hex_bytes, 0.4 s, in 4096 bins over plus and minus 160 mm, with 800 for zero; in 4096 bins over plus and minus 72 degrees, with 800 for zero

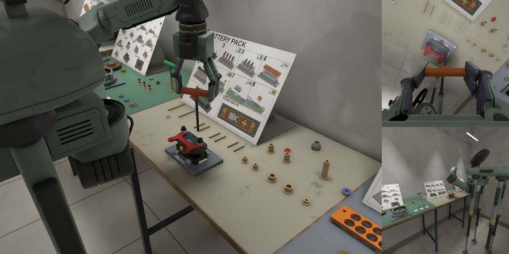R -5 332 726, 0 100 0, 91 0 -42, 83. Base. Camera 572, -3 52 86, 100 5 0

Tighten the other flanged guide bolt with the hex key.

7E481F8CE800801730671800800800
